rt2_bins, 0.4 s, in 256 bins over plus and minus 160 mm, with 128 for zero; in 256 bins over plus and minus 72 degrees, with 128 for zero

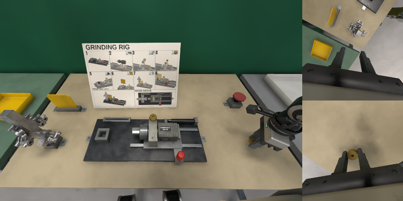R 257 -412 47, 1 1 -100, 81 -58 0, 27. L 359 410 361, 0 0 -100, -98 -18 0, 40. Base. Head -5 50. Camera 117 -7 503, 64 -6 -77, -9 -100 0

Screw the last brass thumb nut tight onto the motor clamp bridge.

0 128 128 133 128 128 128 216 128 128 128 128 128 128 162 128 128 128 128 128
